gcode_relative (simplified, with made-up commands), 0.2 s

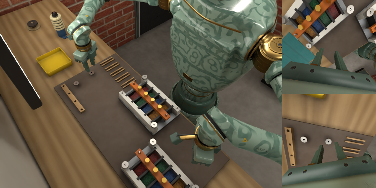R 489 -339 873, 0 0 -100, -91 -41 0, 36. L 464 281 955, 0 0 -100, -79 -61 0, 36. Base. Camera 738 325 1597, -37 -43 -82, -76 65 1

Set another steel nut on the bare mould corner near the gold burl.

T1 G91 G1 X0.2 Y-1.4 Z-0.4
